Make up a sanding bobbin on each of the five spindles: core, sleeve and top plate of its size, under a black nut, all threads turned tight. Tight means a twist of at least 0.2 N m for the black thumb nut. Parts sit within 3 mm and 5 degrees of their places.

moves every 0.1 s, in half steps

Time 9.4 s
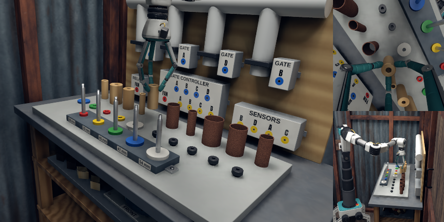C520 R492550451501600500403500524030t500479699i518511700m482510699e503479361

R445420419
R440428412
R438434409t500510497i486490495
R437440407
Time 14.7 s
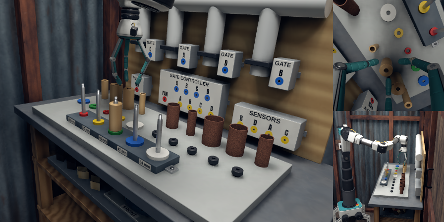C520 R470554481500600499403500524056t500466699i530517700m471517700e490483390

R497504540
R498500521
hold
R498496501
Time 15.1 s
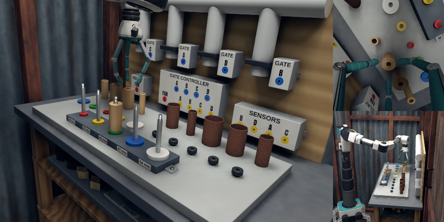C520 R470554485500600500403500524056t500466699i530517700m471517700e487483394

hold
hold
R496514498
R496530498
R496544498
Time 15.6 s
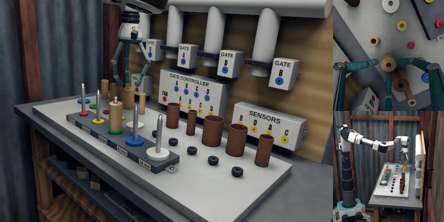C520 R470557485500600500403500524056t500466699i530517700m471517700e487484394

R497546500
R498536497
R498524497
R499510498
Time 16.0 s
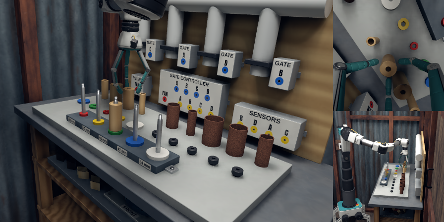C520 R470563485500600500403500524056t500466699i530517700m471517700e486487394

hold
hold
R496498498
hold
hold
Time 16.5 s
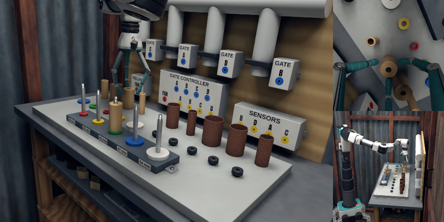C520 R470564485500600500403500524056t500466699i530517700m471517700e486487394

Rt500505500i495497500m504497500
hold
Ri495497500m504497500
Rt500504500i495497500m505498500
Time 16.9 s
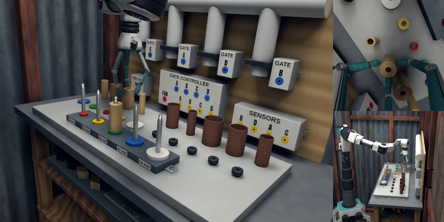C520 R470564485500600500403500524046t500471699i526515700m474515700e486487394

Rt500504500i495497500m505498500
Rt500504500i495497500m505498500
Rt500499500i499500500m504497500
Rt500503499i495497498m504497498
Rt500508498i489494496m509495497
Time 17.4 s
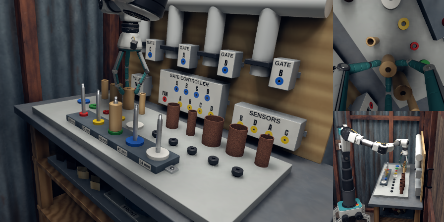C520 R470564485500600500403500524039t500473699i522513700m479512700e486487394

Rt500509498i489493496
R498492494i490494497
R499484488m509495497
R503474470i491493497
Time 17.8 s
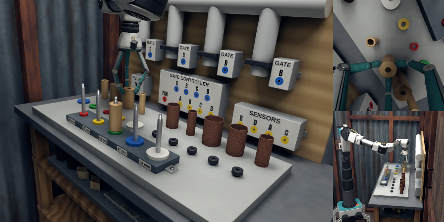C520 R470564484500600500403500524037t500474699i521513699m479512699e486487393

R508462450
R510452423
R515444402t500509498i489493497m510495498e556472417
R519442387t500510497i488492496m511494497e559466402
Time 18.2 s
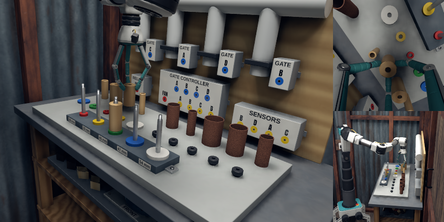C520 R472557474500600500403500524037t500474699i521512699m479512699e493485384

R520440381t500511497i486491495m513493496
R519442377
R519444377
R519446377m512492496
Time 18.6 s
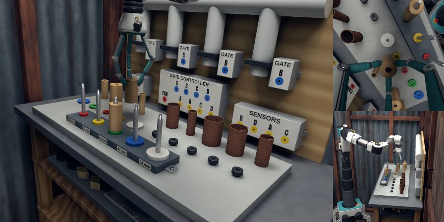C520 R476548454501600501403500524037t500474699i521512699m480512699e502478365

R519446377
R519448377
R519450377
R519452377
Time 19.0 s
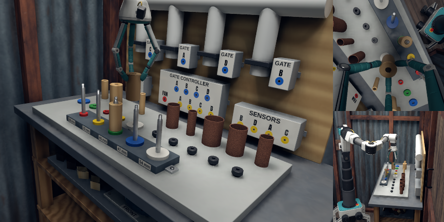C520 R479540434500600501403500524037t500474699i521512699m479512699e507471346

R519452377
R518458380i487490496
R517464388
R513474406
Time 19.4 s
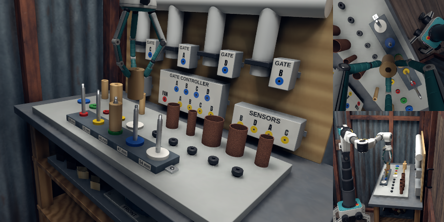C520 R483533416500600501403500524037t500474699i521512699m480512699e506463325

R509484428
R504492452
R503498473
R501500487
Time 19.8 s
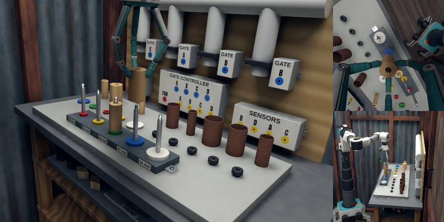C520 R485531404500600500403500524037t500474699i521512699m480512699e504458314

hold
hold
hold
R494502499
R494506499
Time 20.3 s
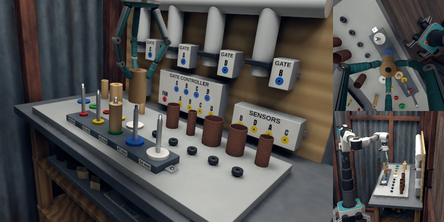C520 R485531403500600500403500524037t500474699i521512699m480512699e504458314

R494514499
R496520498
R496528498
R497534500
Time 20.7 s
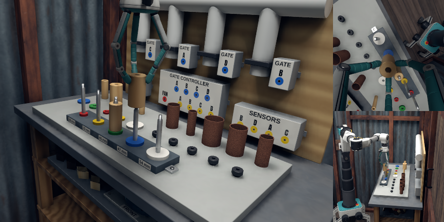C520 R485535403500600500403500524037t500474699i521512699m480512699e504458314

R497546500
R497560500
R496574498
R497578500i487489496
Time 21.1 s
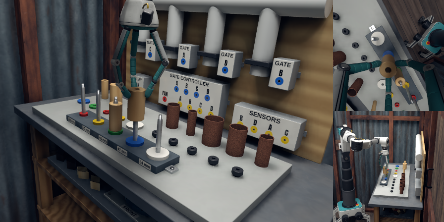C520 R485543403500600500403500524037t500474699i521512699m480512699e504459315

R497570500t500509498i489490496m510494497
R497556500t500508499i490491497m509495498
R496538498
R496526498t500508498i491493497m507495498
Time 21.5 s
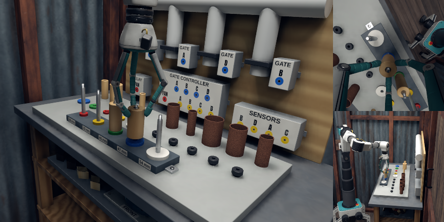C520 R485555403500600500403500524037t500474699i522511700m480512699e505461317

Ri490493497
hold
hold
Rt500506499i492495498m505496498
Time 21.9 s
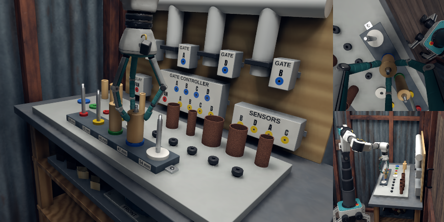C520 R485557403500600500403500524037t500474699i522511700m480512699e505462317

R499494498t500502499i497498499m502499499
R499486498t500499500i501500500m499500500
R498474501t500499500i502500500m499501500
R495456514t500498500i502501500m499501500
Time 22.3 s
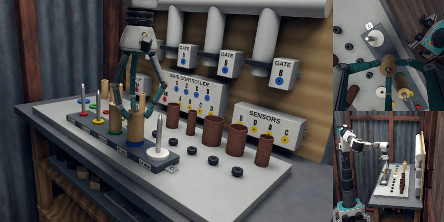C520 R485555404500600500403500524041t500472699i524512700m478513699e505461317

R495446534t500498500i502501500m498501500
R494452566t500494500i505503500m494503500
R497468597t500496500i505503500m493503500e514538587
R497486617i503503500e512544608
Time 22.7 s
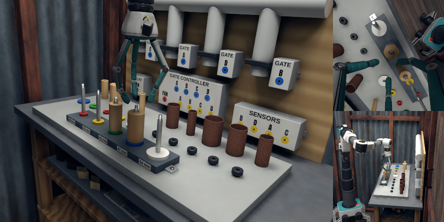C520 R485548415500600500403500524052t500467699i529515700m472516699e506465324

R495498625t500499500m498501500
R495504625
R494508624
R494510624
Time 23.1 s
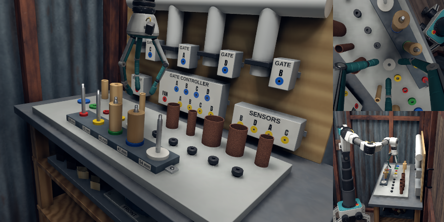C520 R484549436500600499403500524054t500466699i529516700m471516699e506472345

R494512624
R494514624
R496514622
R496514612
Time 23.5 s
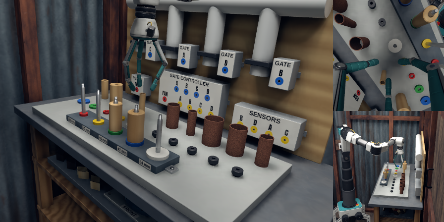C520 R484552457500600499403500524054t500466699i529516700m471516699e502479365

R495512601
R495510578
R495506558
R498502534
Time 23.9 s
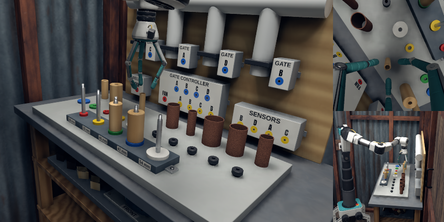C520 R484554470500600499403500524054t500466699i529516700m471516699e497482378

R496500518
R498498507
hold
hold
hold
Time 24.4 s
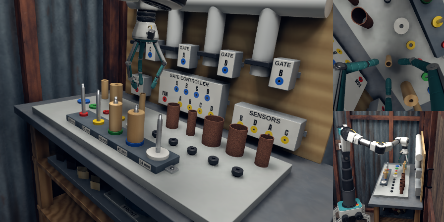C520 R484554472500600500403500524054t500466699i529516700m471516699e495482380

R498514497t500505500i495497499m504498500
R498530497t500510500e499506498
R498544497t500504500i495498500m504498500
R499544498t500504500i496498500m504498500
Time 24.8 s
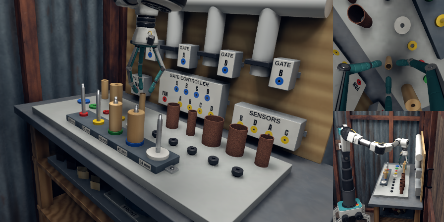C520 R484559472500600500403500524043t500473699i524514699m475514699e495483380

R497536500m504498500
R496524498t500503499i497498499m503498499
R496510498t500507499i491495498m508495498
Rt500501500i499499500m501499500
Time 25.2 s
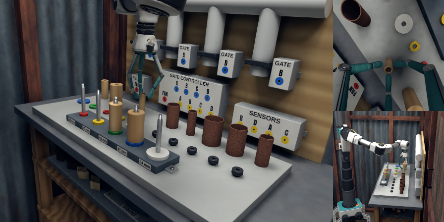C520 R484564472500600500403500524029t500479698i517510698m482510698e495485380

Rt500503500i495497499m505497499
R497498500t500497501i504502501m497502501
R497498500i503502501
Rt500497501
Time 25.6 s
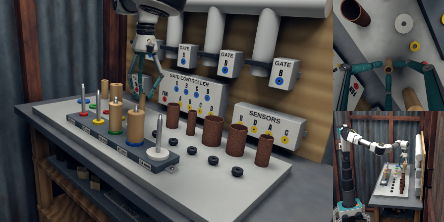C520 R484564472500600500403500524033t500477699i520512699m480512699e495485380

hold
Rt500502500i498499500m501499500
Rt500505500i496498500m503498500
Rt500505500
Rt500505500i496498500m503498500
Rt500505500i496498500m503498500
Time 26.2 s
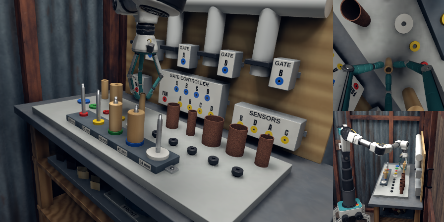C520 R484564472500600500403500524025t500482700i516510699m483510699e495485380

Rt500505500i496498500m503498500
Rt500505500i497498500m503498500
Rt500505500i496497500m503498500
Rt500502499i497498499m503499499
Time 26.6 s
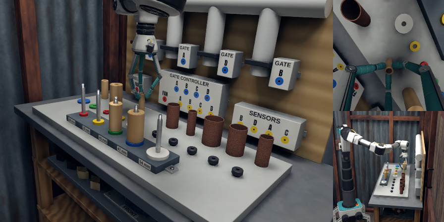C520 R484564472500600500403500524018t500487700i514508700m485509699e495485380

Rt500505497i492495496m508496497
Rt500509496i487492494m513493495
Rt500510497i486493495m514492495
R496496498t500509497
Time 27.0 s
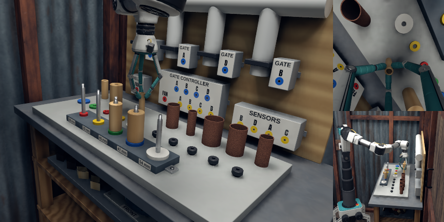C520 R484564472500600500403500524016t500488698i512507699m486508699e495485380

R492486496
R486474491
R469454481
R450438470
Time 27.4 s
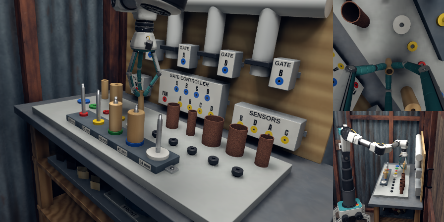C520 R482561471500600500403500524015t500488698i512507699m486508699e495484379

R429422458
R415412448i486495495
R403410442
R398412439
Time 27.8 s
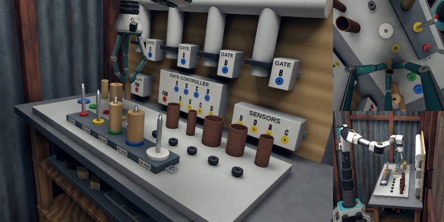C520 R470548463501600501403500524016t500489698i512508699m485508699e498480376

R393418435e510472490
R393424435
R398438436
R407450442
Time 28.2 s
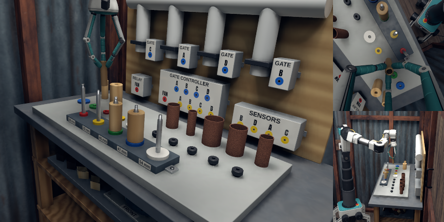C520 R452535453501600501403501524016t500489698i512508699m485508699e499476375

R423468452t500507498m515493494
R440482465
R462492478
R476496488
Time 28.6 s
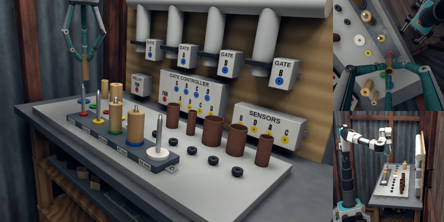C520 R442531446501600500403501524016t500488698i512508699m486508699e498475377

R488498494
hold
hold
hold
R498502497
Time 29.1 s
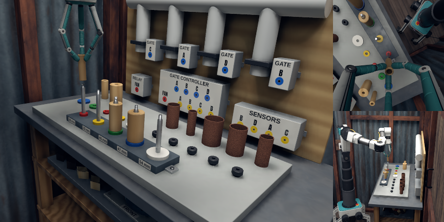C520 R440531446500600500403500524016t500488698i512508699m486508699e498476377

R498506494i486495495m515494495
R498514494
R498520497
R497528500
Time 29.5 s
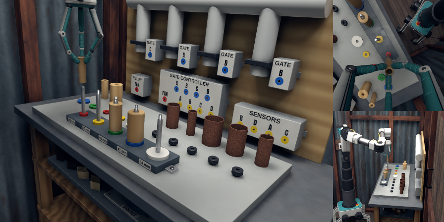C520 R440534445500600500403500524016t500488698i512508699m486508699e498477376

R497536500
R498548497
R499560496
R500572497
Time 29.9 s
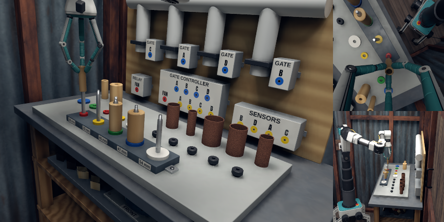C520 R441541445500600500403500524016t500488698i512508699m486508699e498480375

R499578498
R499572498
R499558498
R499540498
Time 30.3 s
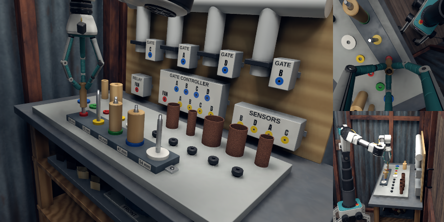C520 R441553445500600500403500524016t500488698i512508699m486508699e498485374

R499526498
R497512500
hold
hold
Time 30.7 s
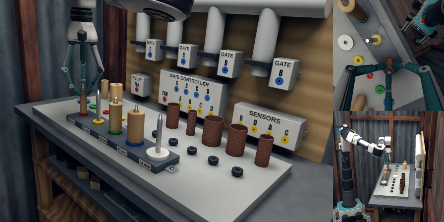C520 R441557445500600500403500524016t500488698i512508699m486508699e497487373

hold
Rt500505499i489497496m511495496
R499494498t500502500i496499499m504498499
R499484498t500499500i501500500m499500500
R499472498i501500500m499501500
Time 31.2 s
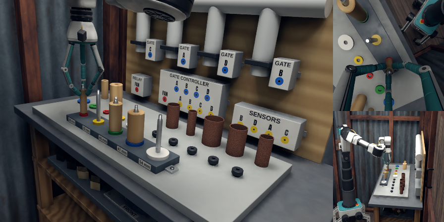C520 R441557445500600500403500524018t500488699i513508699m485509699e497487373

R496450501t500498500i502501500m499501500
R497432510t500498500m498501500e504468512
R498436544t500493500i505503500m495503500e493472535
R499454580t500488500i509505500m491505500e478480561
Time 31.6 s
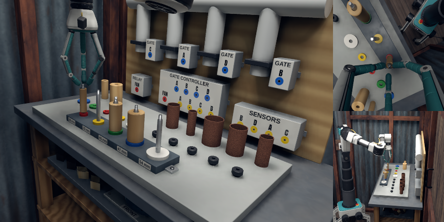C520 R441548447500600500403500524024t500484699i516510699m482511699e498483376

R500480612t500489500m494504500
R501498626m497501500
R499508627
R500514624
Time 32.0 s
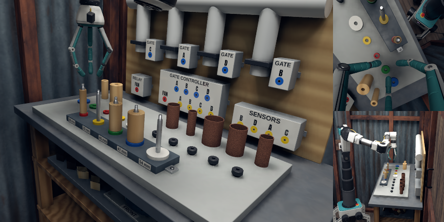C520 R442546464500600499403500524042t500473699i523514699m476514699e490482390

R500518624
R502522625
R501524623
R503522622
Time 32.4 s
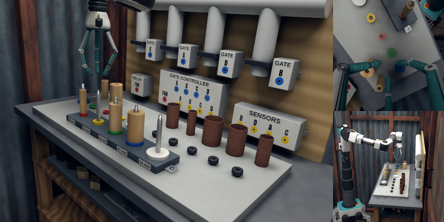C520 R442550488500600499403500524042t500473699i524514699m476514699e479483404

R501520613e418490578
R499518600e419486569
R500514577
R500508557
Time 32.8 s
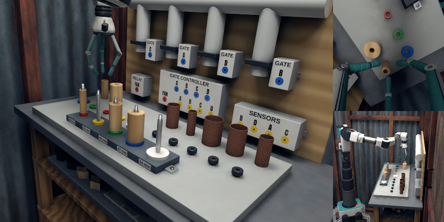C520 R443554505500600499403500524042t500473699i524514699m476513699e465481416

R500504534
R499500518
R499498508
hold
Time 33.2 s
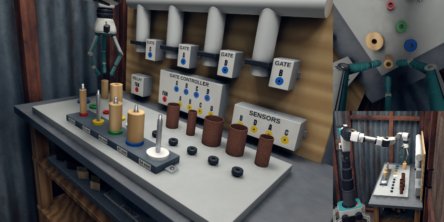C520 R443554510500600500403500524042t500473699i524514699m476513699e460481420

hold
hold
hold
R498514497
R496530495
